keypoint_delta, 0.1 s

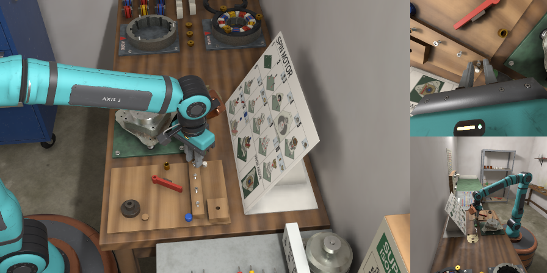R -44 951 815, 0 100 0, -73 0 68, 22. Camera 1801, -1 73 69, 100 1 0

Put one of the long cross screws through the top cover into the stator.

R500500501484500514516500484
